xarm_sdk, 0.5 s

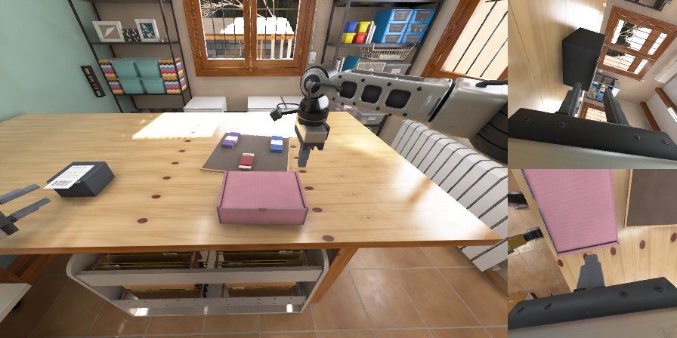R 526 -136 161, 0 0 -100, 100 0 0, 0. L 475 620 81, 94 -32 -12, 12 0 99, 40. Base. Head 0 38. Camera 126 0 450, 79 0 -62, 0 -100 0
right.set_servo_cartesian([526.0, -136.3, 160.7, -180.0, 0.0, 90.0])
right.set_gripper_position(0)
left.set_servo_cartesian([474.7, 620.4, 80.9, 96.6, 2.5, 71.2])
left.set_gripper_position(309)
base.move(0.0, 0.0, 0.0)
head.move(0.0, 38.1)

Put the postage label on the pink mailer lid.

right.set_servo_cartesian([526.3, -136.4, 160.5, -179.9, 0.0, 90.0])
left.set_servo_cartesian([509.4, 605.4, 76.1, 96.7, 2.5, 71.2])
base.move(0.1, 0.0, 0.0)
